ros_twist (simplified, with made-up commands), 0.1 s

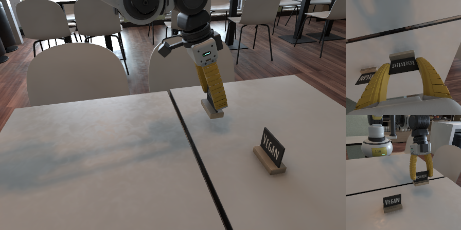R 819 111 833, 31 0 -95, 0 100 1, 73. Camera 601 -419 1149, 16 82 -55, 98 -21 -2

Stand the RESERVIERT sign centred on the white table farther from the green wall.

twist: {linear: {x: -0.217, y: -0.089, z: 0.000}, angular: {x: 0.00, y: 0.00, z: 0.00}}
gripper: {position: 0.067}
